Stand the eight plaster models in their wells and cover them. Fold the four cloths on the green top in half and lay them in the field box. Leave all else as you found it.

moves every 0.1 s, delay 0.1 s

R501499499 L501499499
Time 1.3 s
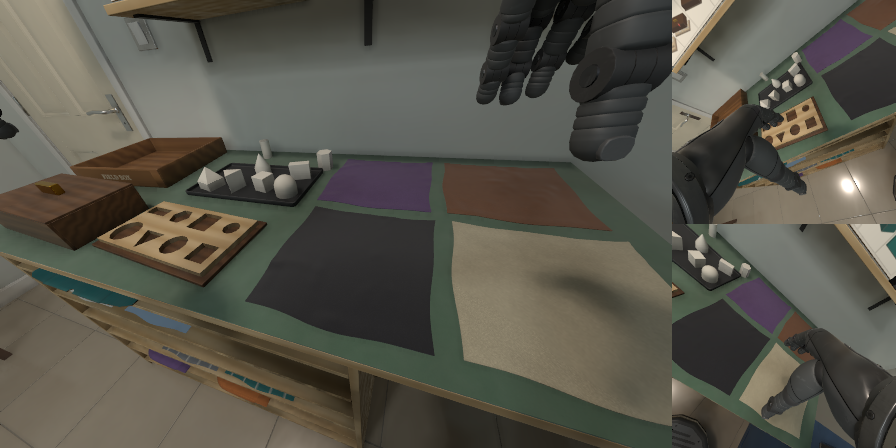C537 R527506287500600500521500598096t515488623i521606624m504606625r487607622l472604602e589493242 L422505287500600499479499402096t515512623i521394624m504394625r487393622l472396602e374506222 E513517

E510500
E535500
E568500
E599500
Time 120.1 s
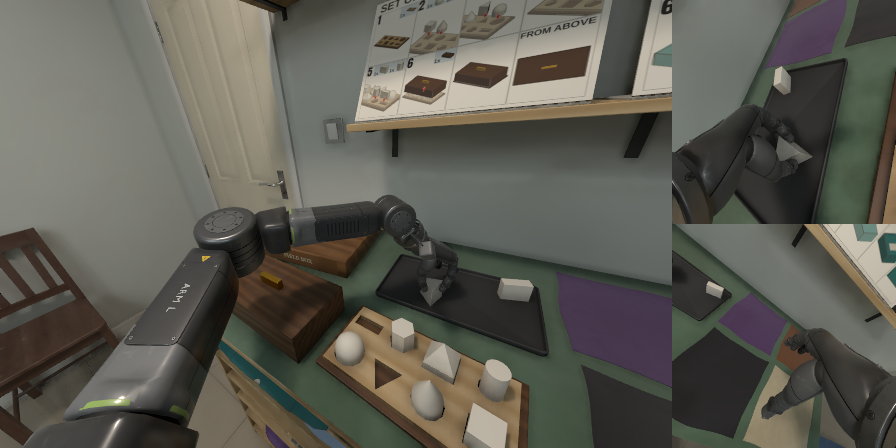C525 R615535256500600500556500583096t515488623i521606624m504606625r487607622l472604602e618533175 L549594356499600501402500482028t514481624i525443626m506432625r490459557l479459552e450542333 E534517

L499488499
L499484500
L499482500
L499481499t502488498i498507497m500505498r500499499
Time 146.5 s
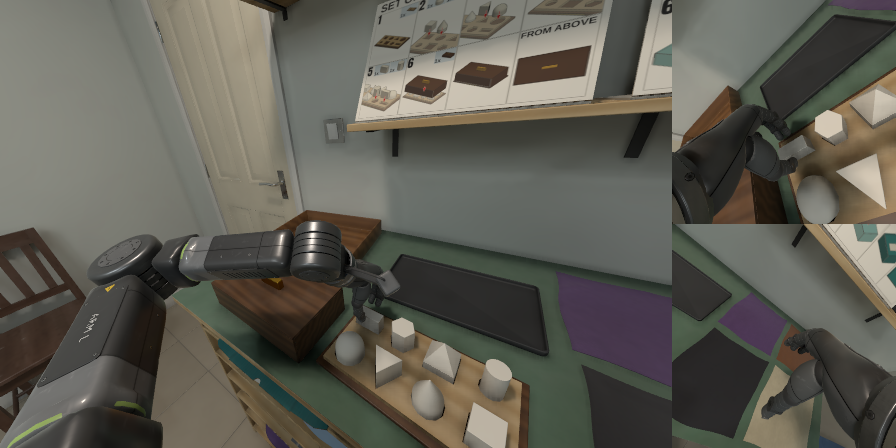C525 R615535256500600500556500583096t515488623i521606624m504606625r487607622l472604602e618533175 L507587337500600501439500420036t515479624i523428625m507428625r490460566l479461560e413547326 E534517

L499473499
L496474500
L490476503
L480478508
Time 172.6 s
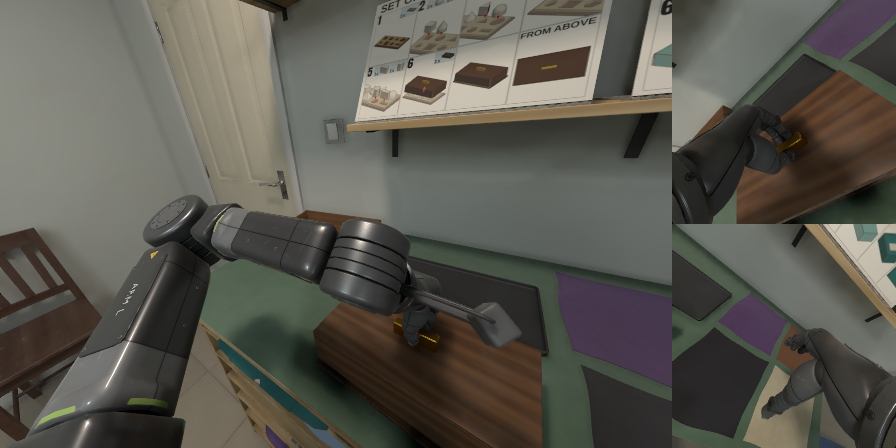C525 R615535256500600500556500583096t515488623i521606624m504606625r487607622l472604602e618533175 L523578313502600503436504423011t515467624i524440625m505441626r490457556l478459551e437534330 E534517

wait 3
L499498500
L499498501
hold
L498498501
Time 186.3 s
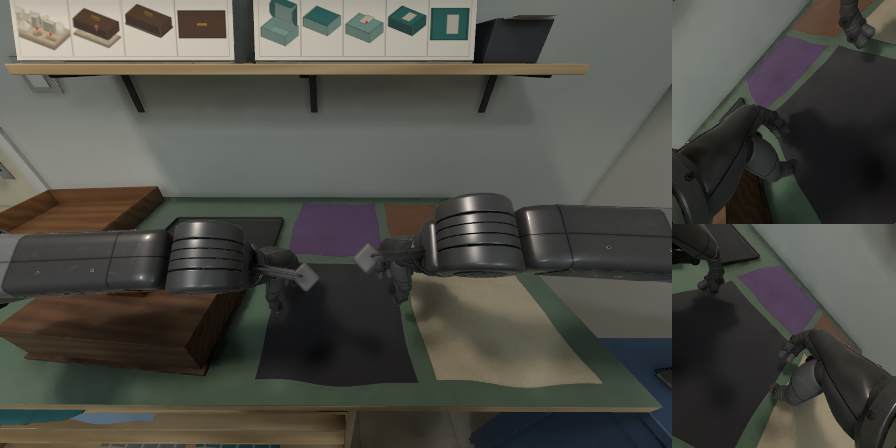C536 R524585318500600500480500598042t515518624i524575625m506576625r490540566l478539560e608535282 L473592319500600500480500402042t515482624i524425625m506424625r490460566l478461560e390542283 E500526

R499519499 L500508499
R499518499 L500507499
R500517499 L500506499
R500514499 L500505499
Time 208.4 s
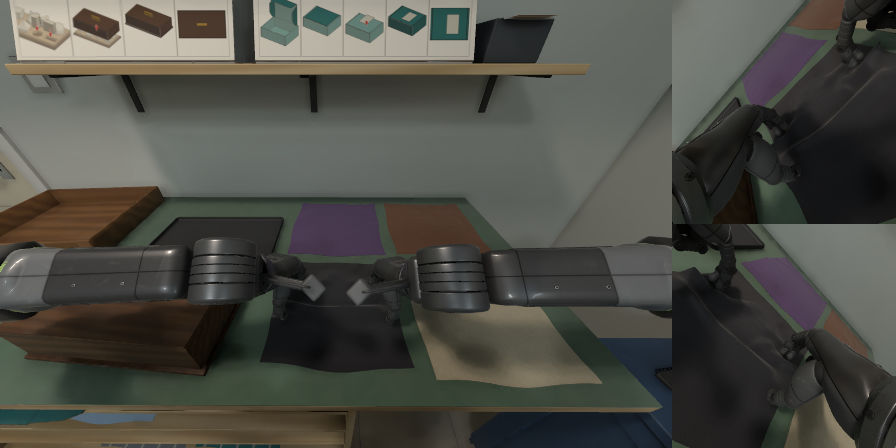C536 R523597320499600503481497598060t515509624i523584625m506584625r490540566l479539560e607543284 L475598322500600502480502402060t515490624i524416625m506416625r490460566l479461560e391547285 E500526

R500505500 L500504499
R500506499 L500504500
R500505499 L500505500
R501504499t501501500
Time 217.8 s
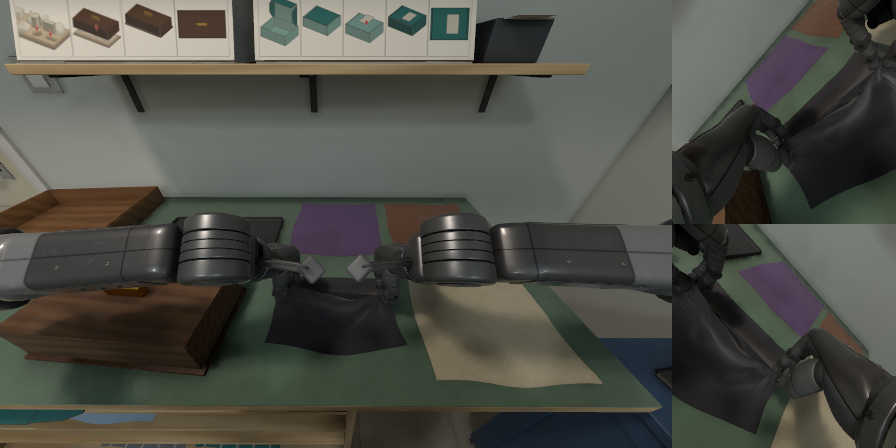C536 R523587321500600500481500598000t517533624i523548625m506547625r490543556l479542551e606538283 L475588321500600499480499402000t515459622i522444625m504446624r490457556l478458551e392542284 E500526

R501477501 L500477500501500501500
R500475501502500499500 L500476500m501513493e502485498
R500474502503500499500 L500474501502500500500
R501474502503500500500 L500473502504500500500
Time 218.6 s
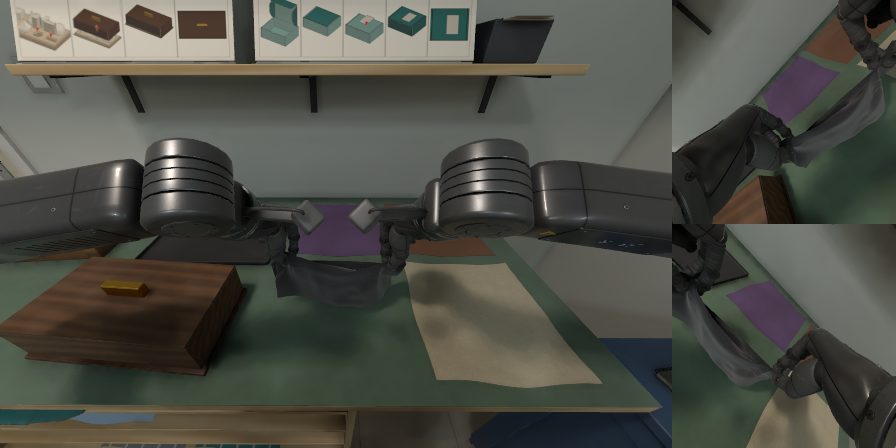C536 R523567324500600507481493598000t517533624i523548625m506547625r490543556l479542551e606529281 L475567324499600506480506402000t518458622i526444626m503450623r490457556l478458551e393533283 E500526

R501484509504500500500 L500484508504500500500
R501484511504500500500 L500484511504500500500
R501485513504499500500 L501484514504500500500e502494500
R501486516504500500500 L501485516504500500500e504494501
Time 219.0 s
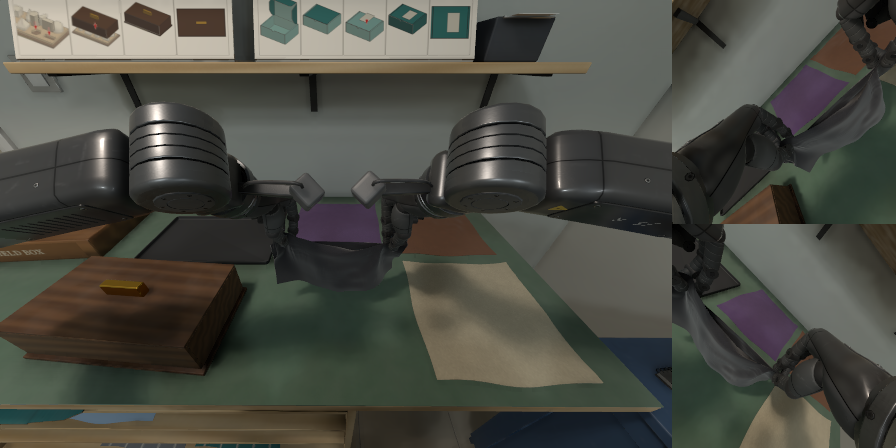C536 R523560329500599513481487597000t517533624i523548625m506547625r490543556l479542551e605526280 L475560328499599512480512403000t518458622i526444626m503450623r490457556l478458551e395530283 E500526

R501487517504500500500 L501487518504500500500e505496502
R501488519504500500500 L501488519504500500500
R501488521504500500500 L500489521504500500500
R501489522504500500500 L500489522504500500500
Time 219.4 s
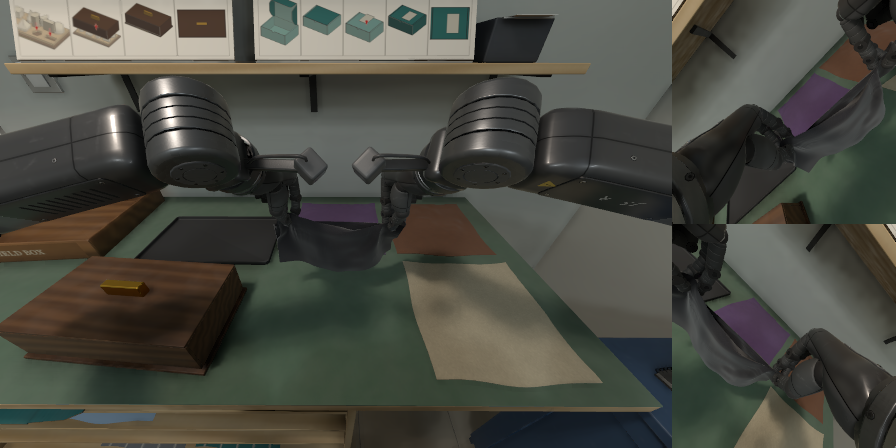C536 R524555337500598518481482596000t517533624i523548625m506547625r490543556l479542551e603526281 L476555337499598517480517404000t518457622i526444626m503450623r490457556l478458551e397529284 E500526

R501491521504500500500 L501491521504500500500
R501493522504500500500 L501492521504500500500
R501494522504500500500 L500494522504500500500
R500495521503500500500 L500495521503500500500
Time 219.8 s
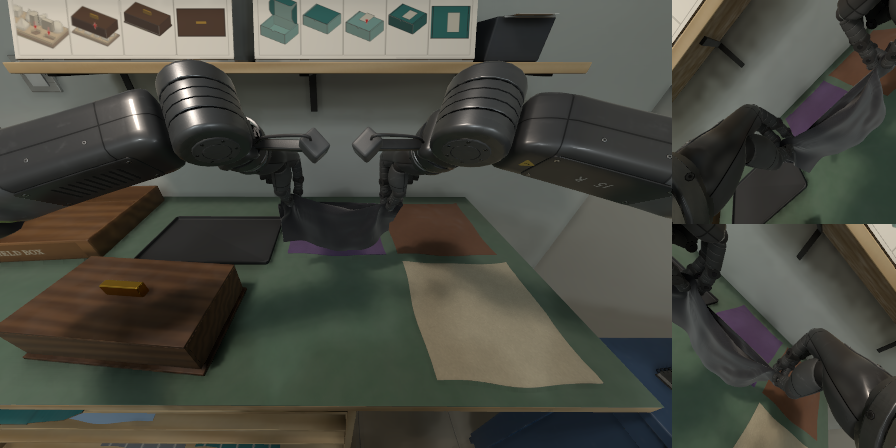C536 R524551347500597523481477595000t517533624i523548625m506547626r490543556l479542551e601526283 L476552347499597523480522405000t518457622i526444626m503451623r490457556l478458551e400529286 E500526

R500496520503500500500 L500496520503500500500
R501497518503500500500 L501497519503500500500e506500504
R501497517503500500500 L501498517503500500500e505499503
R501497515503500500500 L501497515503500500500
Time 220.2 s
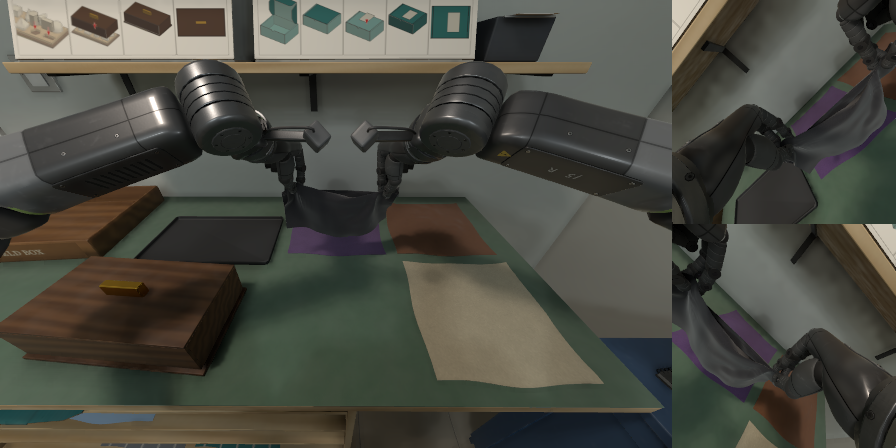C536 R524550356500596527481474594000t517533624i523548625m506547626r490543556l479542551e599527285 L476551356499596526479526406000t518457622i526444626m503451623r490457556l478458551e402529288 E500526

R500499513 L500498513
R500499508 L500499508501500500500
R500499502501500500500
hold
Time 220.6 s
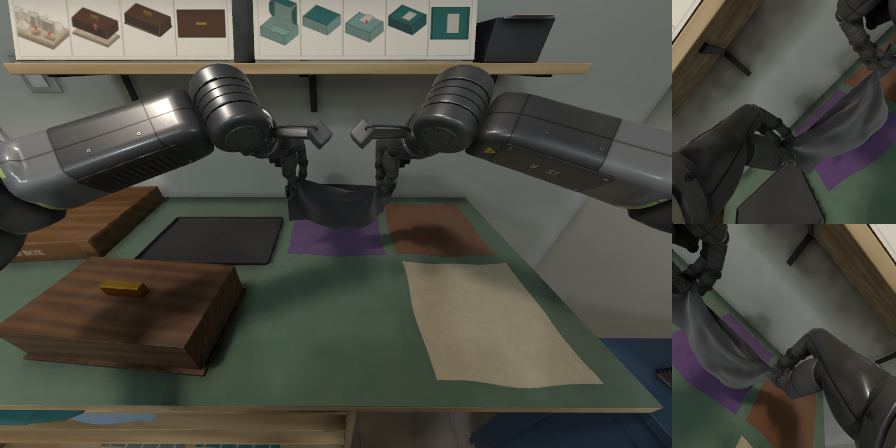C536 R524550361500596529481472594000t517533624i523548625m506547626r490543556l479542551e597528286 L476551361499596528479527406000t518457622i526444626m503451623r490457556l478458551e404530289 E500526

hold
hold
hold
hold
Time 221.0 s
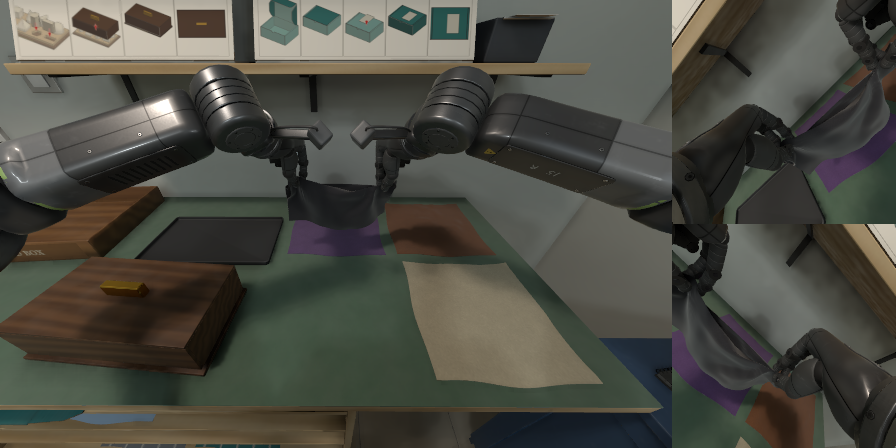C536 R524550361500596529480471594000t517533624i523548625m506547626r490543556l479542551e597528287 L476550361499596528479528406000t518457622i526444626m503451623r490457556l478458551e404530289 E500526

hold
hold
hold
hold
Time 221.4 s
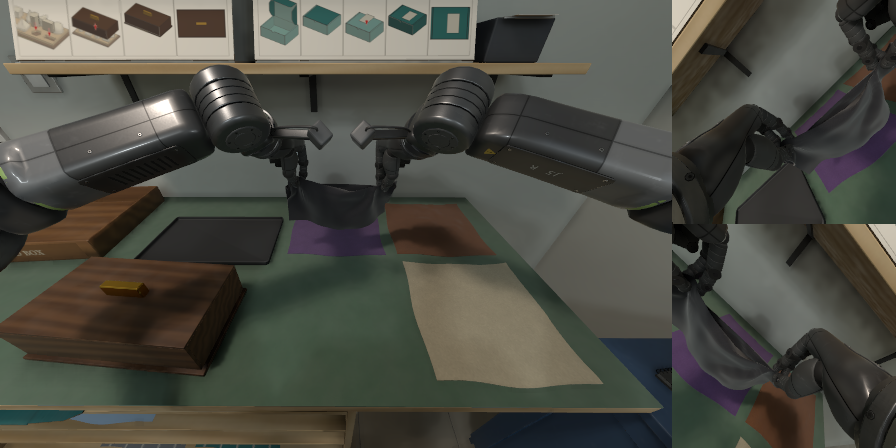C536 R524550361500596529480471594000t517533624i523548625m506547626r490543556l479542551e597528286 L476551361499596528479528406000t518457622i526444626m503451623r490457556l478458551e404530289 E500526

hold
hold
hold
B500504500
B500509500
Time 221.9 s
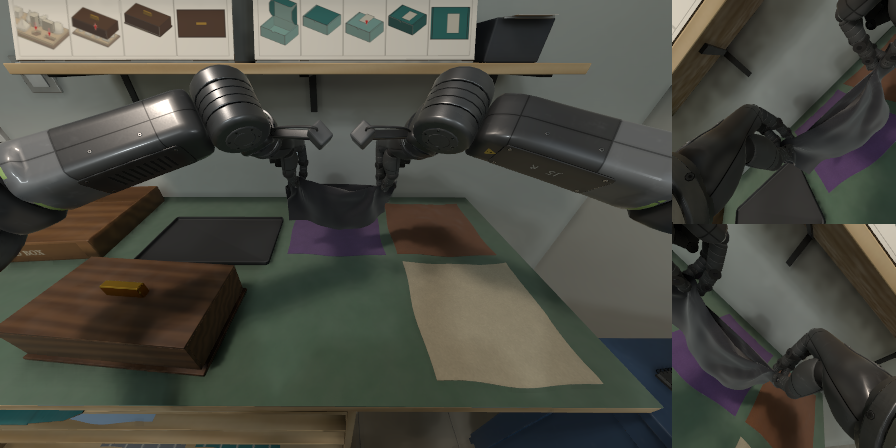C536 R524550361500596529481471594000t517533624i523548625m506547626r490543556l479542551e597528286 L476551361499596528479528406000t518457622i526444626m503451623r490457556l478458551e403530289 E500526

B501515500
B502521501
B502527501
R498499499 B502532501
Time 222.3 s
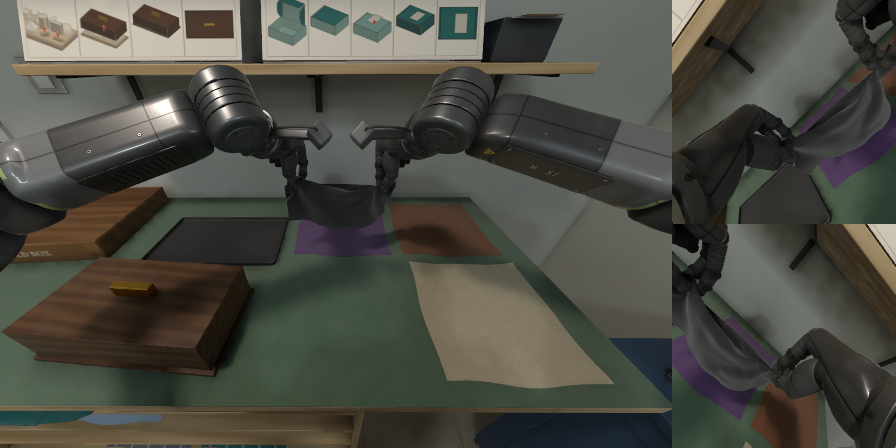C536 R524550361500596529481471594000t517533624i523548625m506547626r490543556l479542551e595528287 L476550361499596528479528406000t518457622i526444626m503451623r490457556l478458551e401530289 E500526

B502537501
B502542502
B502546502
B503550502
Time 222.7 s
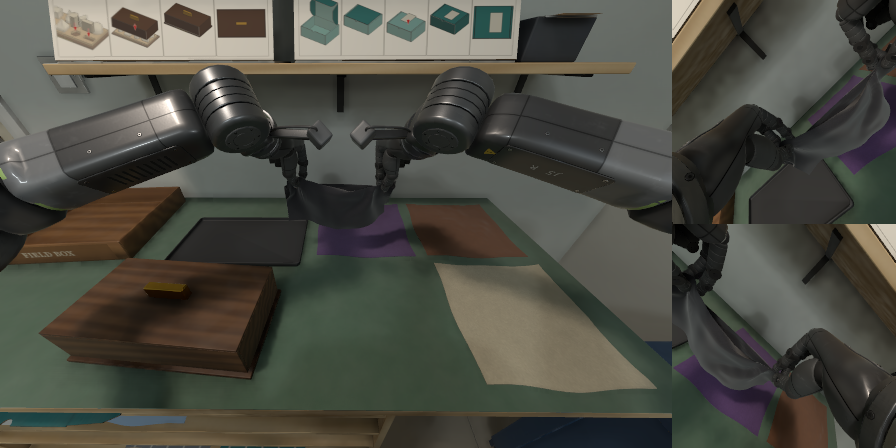C536 R524550361500596529481471594000t517533624i523548625m506547626r490543556l479542551e594528287 L476550361499596528479528406000t518457622i526444626m503451623r490457556l478458551e400530289 E500526

B503554502
B503558502
B504562502
B504565502
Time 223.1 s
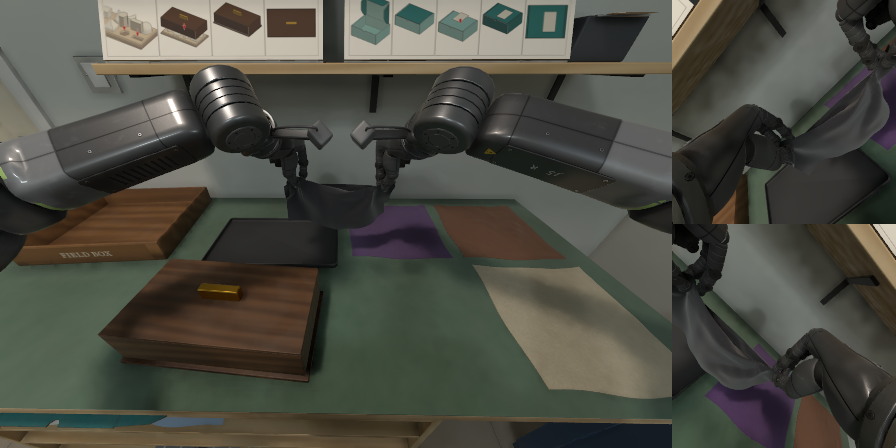C536 R524550361500596529481471594000t517533624i523548625m506547626r490543556l479542551e593528287 L476551361499596528479528406000t518457622i526444626m503451623r490457556l478458551e399530289 E500526

B504566502
Lt501476488 B504569502
B504570502
B504571503
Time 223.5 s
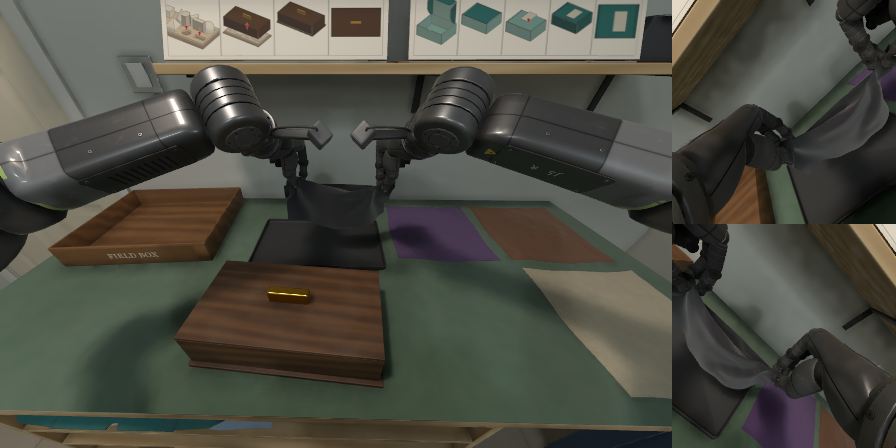C536 R524550361500596529481471594000t517533624i523548625m506547626r490543556l479542551e593528287 L476551361499596528479528406000t518457622i526444626m503451623r490457556l478458551e399530289 E500526

B504571503
Li494517493 B504572502
B504573502
B504571502
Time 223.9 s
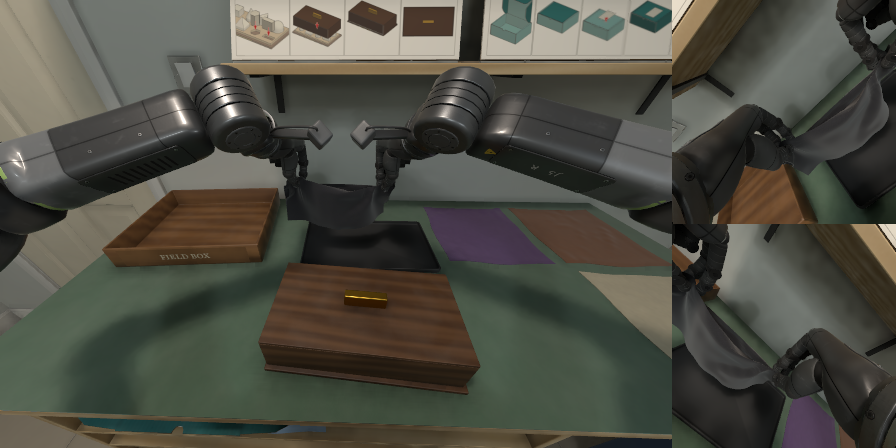C536 R524550361500596529481471594000t517533624i523548625m506547626r490543556l479542551e593528287 L476551361499596528479528406000t517457622i525444626m503451623r490457556l478458551e399530289 E500526

B504569503
B504568502
B503566502
B503564502
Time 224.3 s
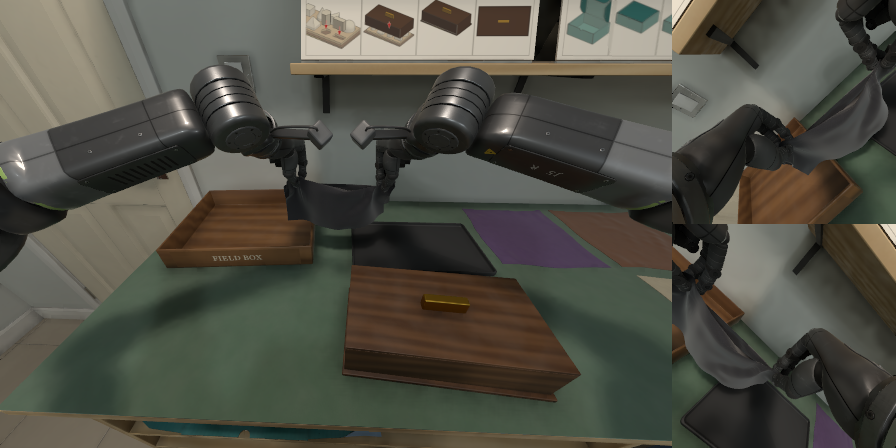C536 R524550361500596529480471594000t517533624i523548625m506547626r490543556l479542551e594528287 L477551361499596528479528406000t517457622i524443626m503451623r490457556l478458551e400530289 E500526

B503561503
B504558502
B503554502
B503549501
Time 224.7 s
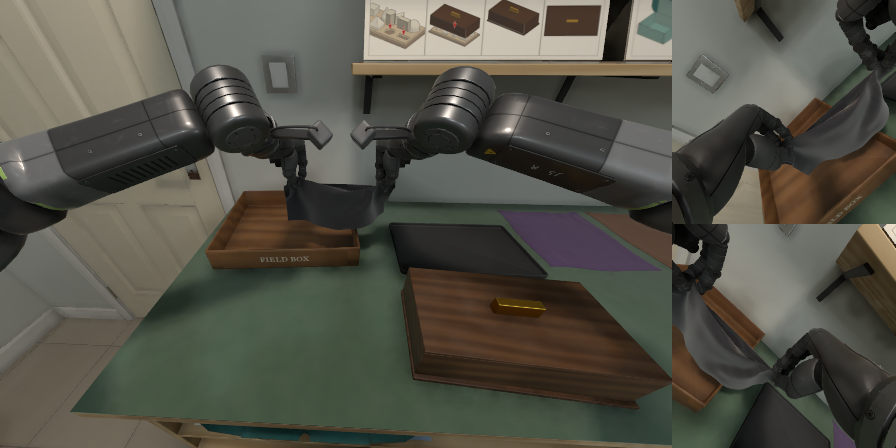C536 R524550361500596529480471594000t517533624i523548625m506547626r490543556l479542551e595528287 L477550361499596529480528406000t517457622i524443626m503451623r490457556l478458551e401530289 E500526

B503545502
B502541501
B502536501
B502531501
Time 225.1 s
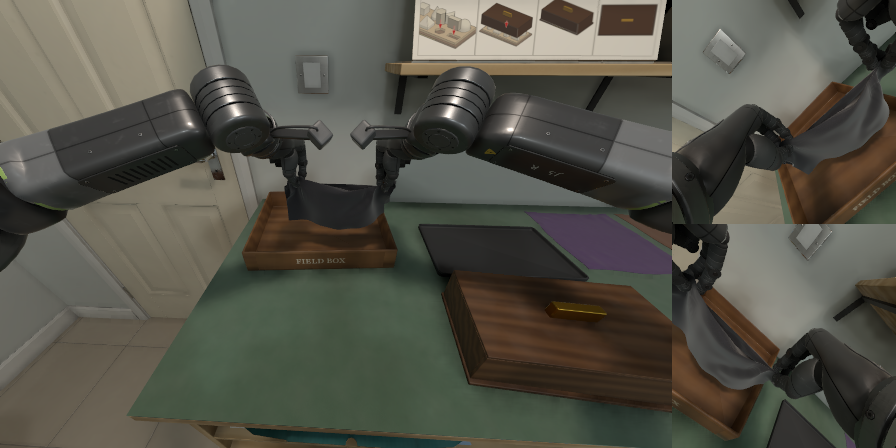C536 R524550361500596529480471594000t517533624i523548625m506547626r490543556l479542551e596528286 L477551361499596528479528406000t517457622i524443626m503451623r490457556l478458551e402530289 E500526

B502526501
B501520501
B500514500
B500508500
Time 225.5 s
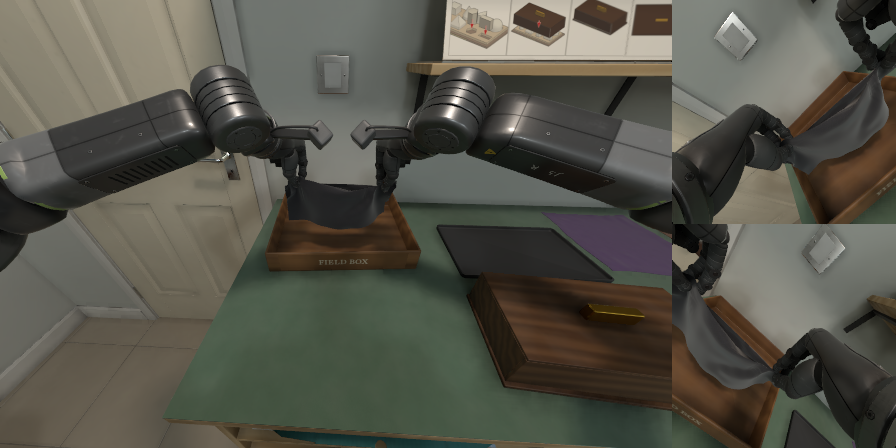C536 R525550361500596529480471594000t517533624i523548625m506547626r490543556l479542551e598528286 L477551361499596528480528406000t517457622i524443626m503451623r490457556l478458551e404530289 E500526

L502498498501500500500
hold
hold
L499499499
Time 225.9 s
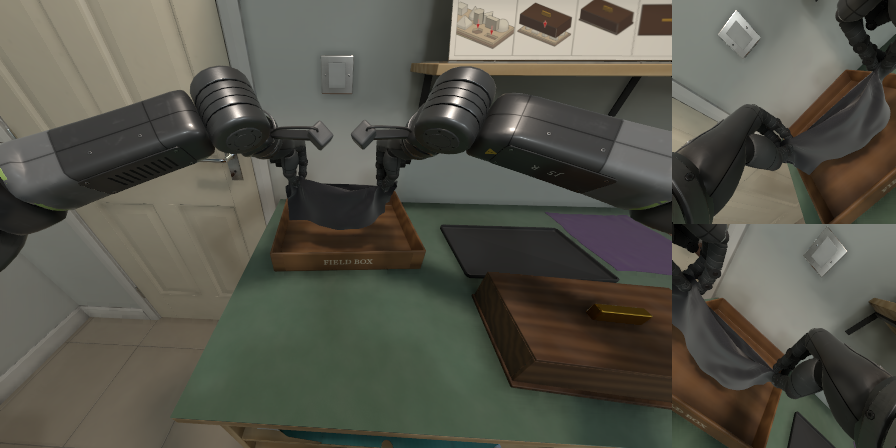C536 R524550361500596529481471594000t517533624i523548625m506547626r490543556l479542551e597528286 L477550361499596529480528406000t517457622i524443626m503451623r490457556l478458551e403530289 E500526

hold
hold
hold
hold
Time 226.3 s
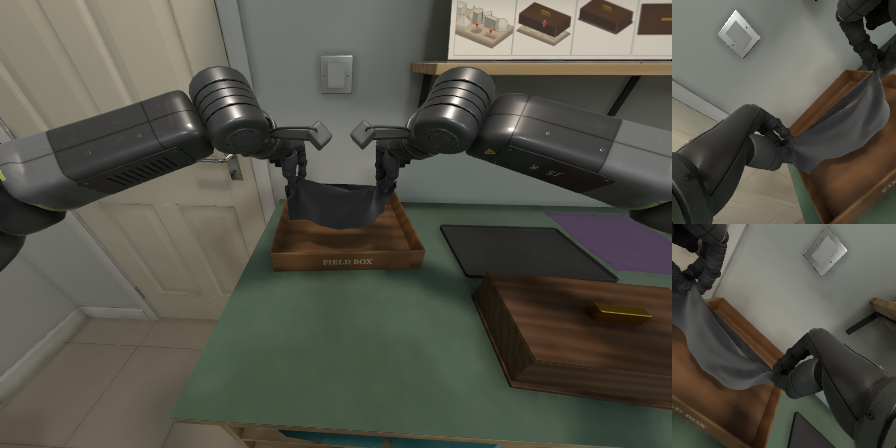C536 R524550361500596529481471594000t517533624i523548625m506547626r490543556l479542551e597528286 L476550361499596529480528406000t517457622i524443626m503451623r490457556l478458551e403530289 E500526

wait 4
R501499504 L501499503
R502500509501499500500 L502500508501499500500
R503501513 L503501512
R503501514501499500500 L503501515501499500500
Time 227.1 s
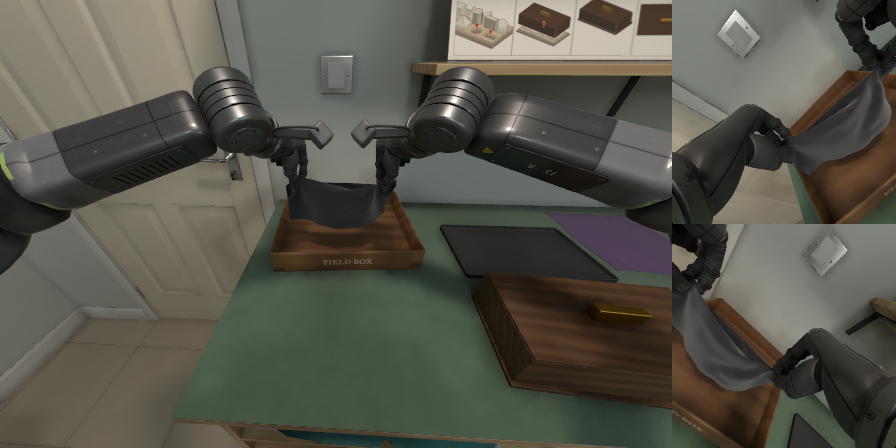C536 R525551364500595530480471593000t517533624i523548625m506547626r490543556l479542551e597529287 L477551364499595530480529406000t517457622i524443626m503451623r490457556l478458551e405531290 E500526

R503500516502499500500 L503501516502499500500
R504501518502499500500 L503501517502499500500
R504502520502499500500 L503502519502499500500
R504503521502499500500 L503503520503499500500
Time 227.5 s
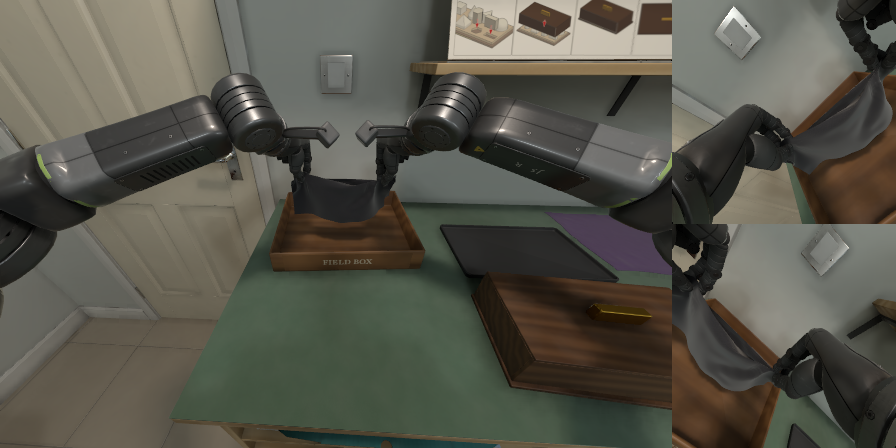C536 R526551372500595532479469593000t517533624i523548625m506547626r490543556l479542551e595531289 L478552372499595531482531407000t517457622i524443626m503451623r490457556l478458551e410532293 E500526

R503504522503499500500 L503504521503499499500
R503504523 L503504522e513502506
R503504524502499500500 L502504523502499500500
R502505524503499500500 L501503523503499500500
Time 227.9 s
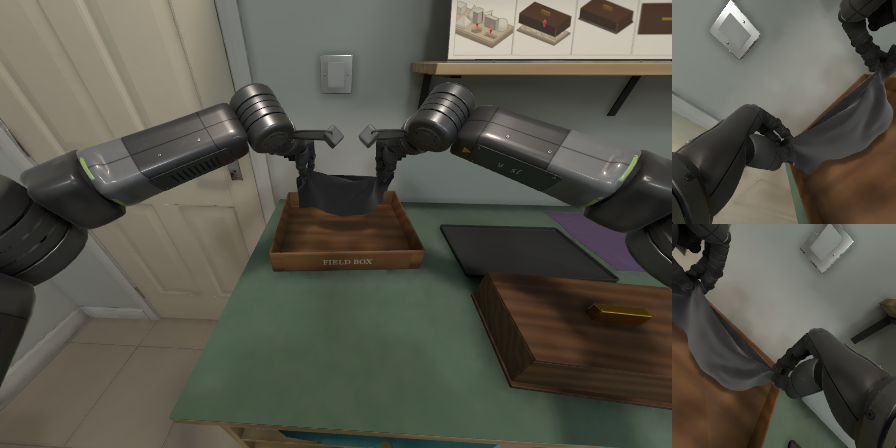C536 R528553382499594534477467592000t517533624i523548625m506547626r490543556l479542551e591533292 L480554382499594534483533407000t517457622i524443626m503451623r490457556l478458551e415533295 E500526

R501506524503500500500 L500505523503500500500
R500505524503500500500 L499506523503500500500
R499506523503500500500 L499506522503500500500
R499507522503500500500 L499507521503500500500
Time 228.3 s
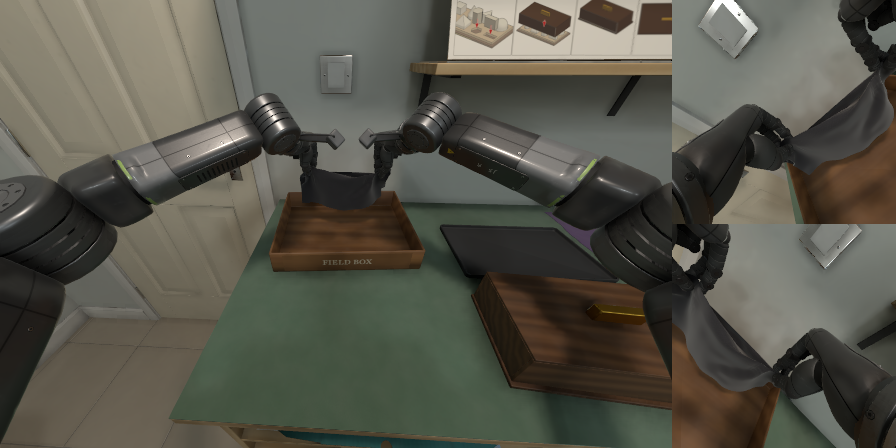C536 R528557393499593537477463590000t517533624i523548625m506547626r490543556l479542551e585536295 L480557392499593538483537409000t517457622i524443626m503451623r490457556l478458551e421537298 E500526

R499507521503500500500 L499508520503500500500
R499508519 L499508519
R499508518502500500500 L499508518502500500500
R500507517503500500500 L499507517502500500500
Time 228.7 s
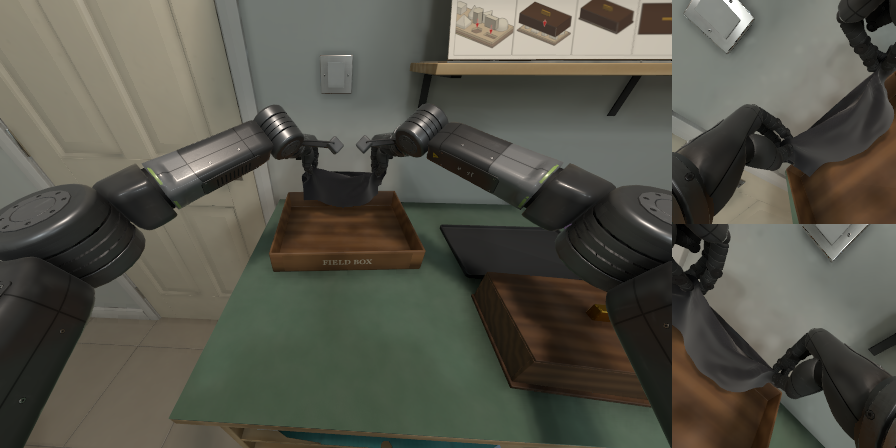C536 R527560403499592540477461589000t517533624i523548625m506547626r490543556l479542551e578539298 L480561402499592540483539410000t517457622i524443626m503451623r490457556l478458551e427540300 E500526

R500507515 L499507515502500500500
R499506513502500500500 L499506512502500500500
R499506511502500500500 L499505510502499500500
R500504508502501500500 L499504508
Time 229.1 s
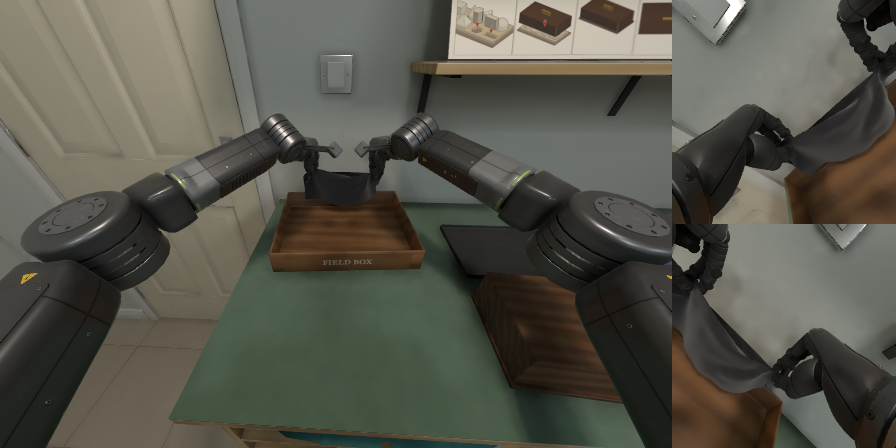C536 R527564410498591542477458588000t517533624i523548625m506547626r490543556l479542551e572542300 L479564408499591542483542411000t517457622i524443626m503451623r490457556l478458551e432543301 E500526

R500501504 L499502504501500500500
hold
R500499498
hold
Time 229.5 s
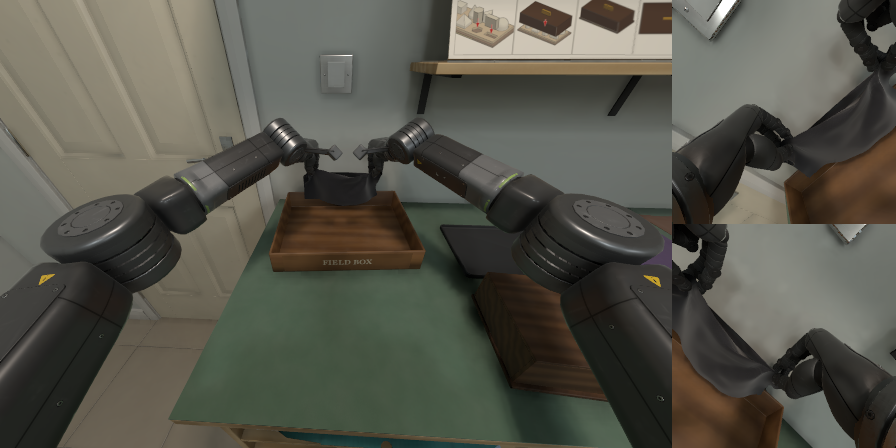C536 R527565412499590543477457588000t517533624i523548625m506547626r490543556l479542551e571543301 L479565410498590543483543411000t517457622i524443626m503451623r490457556l478458551e433543302 E500526

hold
hold
hold
hold
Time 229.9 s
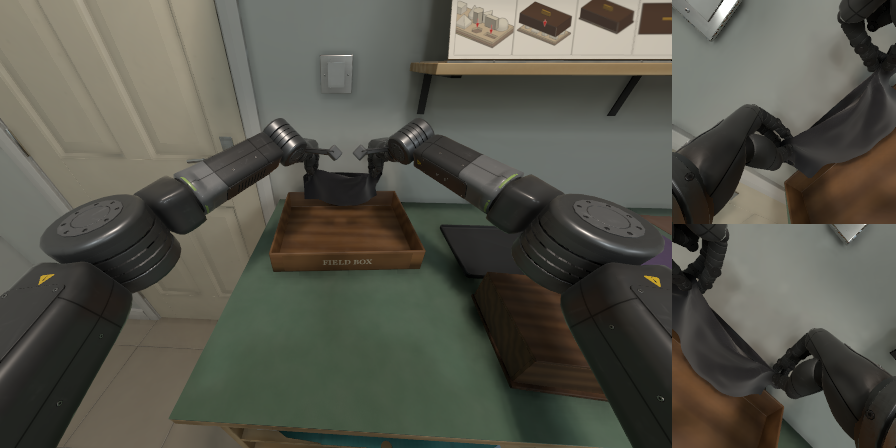C536 R527565412499590543477457588000t517533624i523548625m506547626r490543556l479542551e571543301 L479565410498590543483543411000t517457622i524443626m503451623r490457556l478458551e433543302 E500526

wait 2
R500501496 L500501497
R500503494 L500504494
R500506493500499500500 L499506493e493500498
R500506492 L499506492e493500499
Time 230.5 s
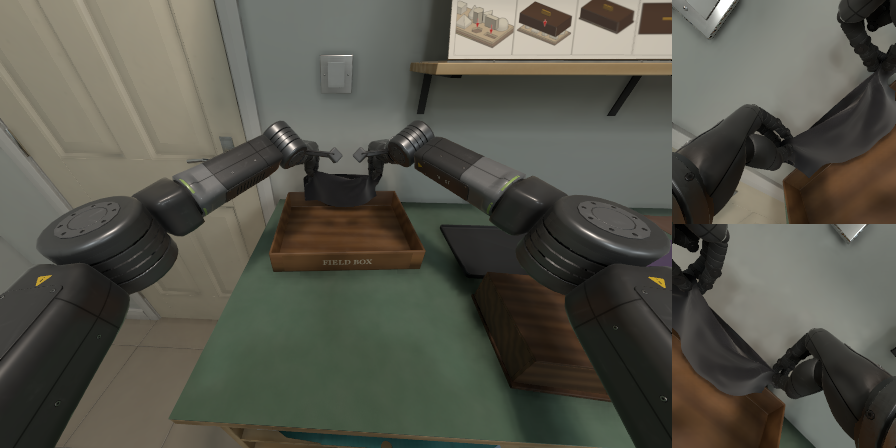C536 R527567411499590544477457587000t517533624i523548625m506547626r490543556l479542551e573543300 L479567409498590543483543411000t517457622i524443626m503451623r490457556l478458551e431544301 E500526

R500507491 L500505491
R501508490 L500508490
R500509490 L500509490
R500509489 L500509489
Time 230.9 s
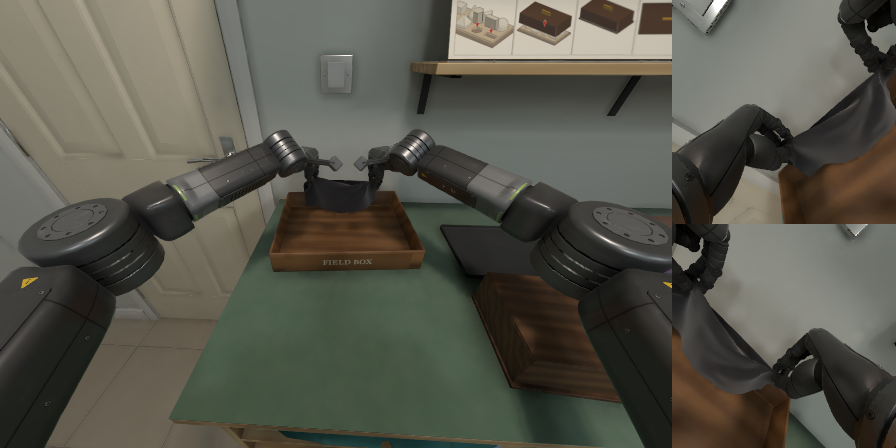C536 R527571407498590544477457587000t517533624i523548625m506547626r490543556l479542551e578545299 L479571406498590544483543411000t517457622i524443626m503451623r490457556l478458551e427545301 E500526

R500510488 L500509488
R500510488 L499510488
R500510488 L500511488
R501511487 L500512487
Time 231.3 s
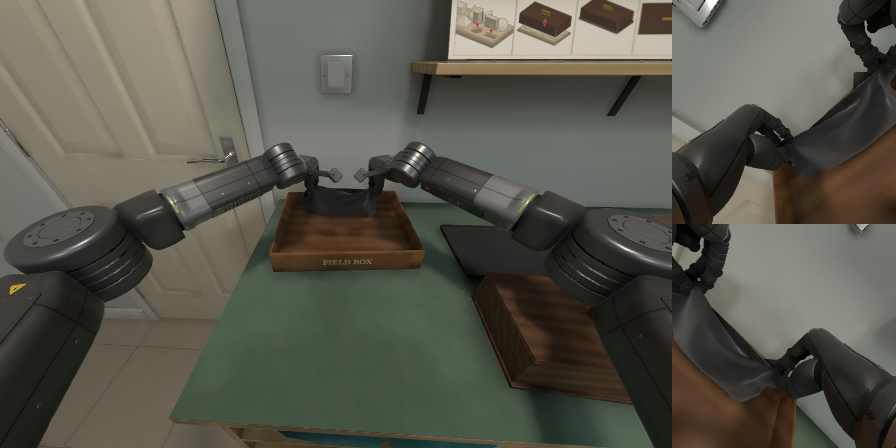C536 R527575403498590544477457587000t517533624i523548625m506547626r490543556l479542551e583547298 L479576401498590544483543411000t517457622i524443626m503451623r490457556l478458551e422547300 E500526

R501512486499500500500 L500512487
R501512486 L500511487499500500500
R500511487499500500500 L500511487
R500511487 L499511486499500500500
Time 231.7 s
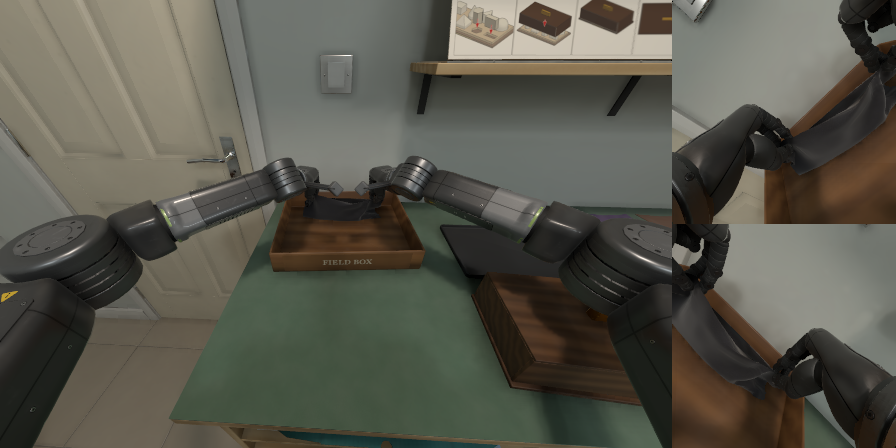C536 R528581397498590543477458588000t517533624i523548625m506547626r490543556l479542551e588549296 L480581396498590543483542411000t517457622i524443626m503451623r490457556l478458551e418550299 E500526

R500511486 L500511486e493503498
R501511486499500500500 L500510487499500500500
R501510487 L500510487
R501509488499500500500 L500510487499500500500
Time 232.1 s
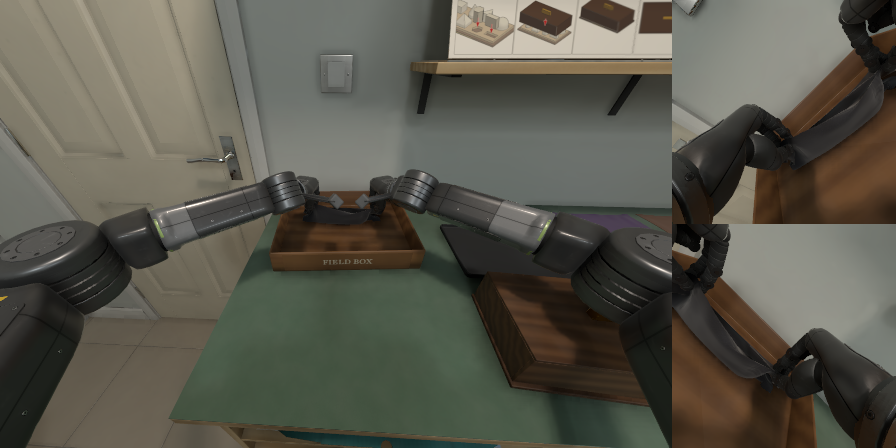C536 R528586392498591542477459588000t517533624i523548625m506547626r490543556l479542551e592551295 L480586390498591542484541410000t517457622i524443626m503451623r490457556l478458551e414551298 E500526

R500509488 L500509488
R500508488499500500500 L499507489499500500500
R500508488 L500507489
R500507489499500500500 L500507489499500500500
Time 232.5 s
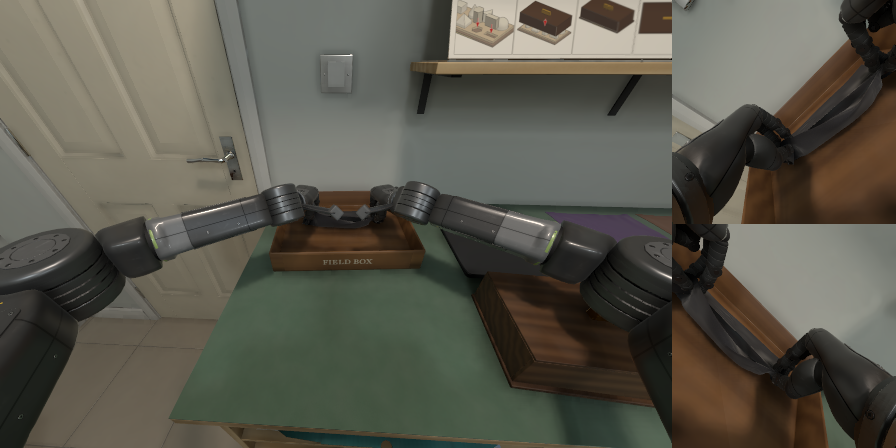C536 R528590387498591541477460589000t517533624i523548625m506547626r490543556l479542551e595553293 L480590386498591541483540410000t517457622i524443626m503451623r490457556l478458551e412553297 E500526

R500506490 L500507490499500500500
R500505491 L500505491499500500500
R501505492499500500500 L500504492
R500503494 L500503493
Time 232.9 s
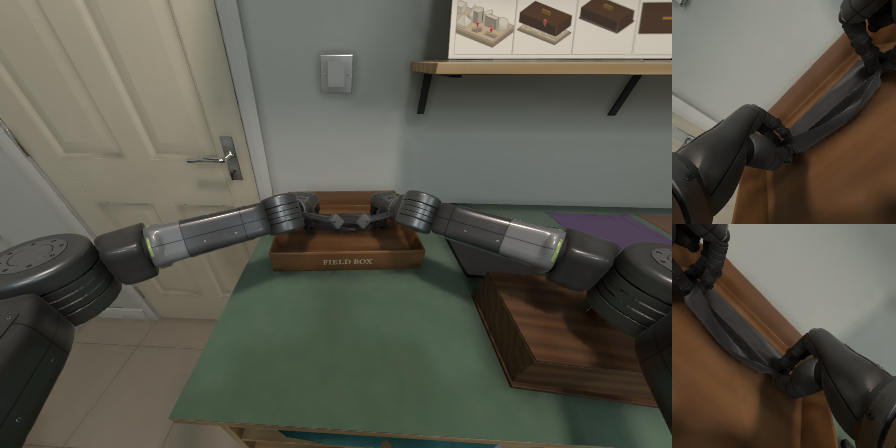C536 R528593383498592540477461589000t517533624i523548625m506547626r490543556l479542551e597555292 L480593382498592540484539409000t517457622i524443626m503451623r490457556l478458551e411555297 E500526

R500501496
L499500498
hold
hold
hold
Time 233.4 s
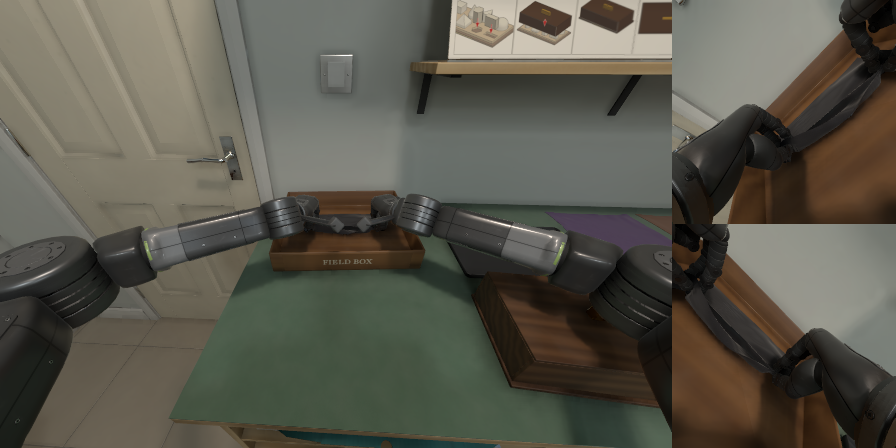C536 R528594383498592539477461589000t517533624i523548625m506547626r490543556l479542551e597555292 L480594381498592539483539409000t517457622i524443626m503451623r490457556l478458551e410555296 E500526

R500498499499500499500t502531487m498486491 L500498499499500500500m502509495
Rt500522492i498493497m499494495r500499502l500499501 L500498498t500486493i498510495m502503497r500501502l501500501
R500498498499500500500t499505498i501510502m500512500r500499503l500499503 L500497498499500500500t498505500i499497498m502490501r500501503l501502505
R499498497499500500500t498492500i502520501m500521500r500498508l501497506 L500498497498500500500t495518502i500487500m500481502r500503508l500501506
R499497497498500500500t498488500i500521500m501519500r500498505l501498507 L500497497498500500500t495521503i499487500m500480503r500502505l501502507
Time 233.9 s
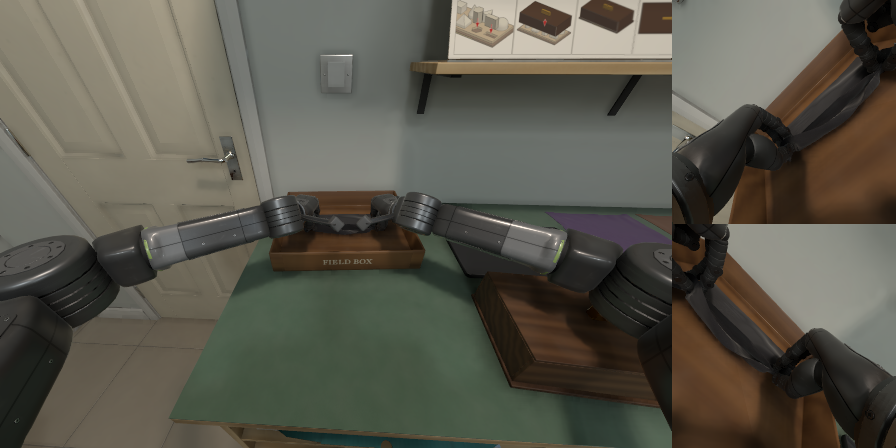C536 R528594382499593538477463590001t517536623i524552626m505552625r490542558l478541553e597554292 L480594381498593538483537409000t519458622i524442625m506446623r490458558l478460553e410555296 E500526

Ri499516500m501515500r500499503 L500497498498500500500r500501503e501495500
R500498498499500500500i499507499m500507500r500500502l500500503 L500498498t499507500i500497499m500496500r500500502l501501503e501495500
R500498498499500499500t500498500m500503500 L500498498499500500500
Rr500500502 L500499498m500501500r500500502
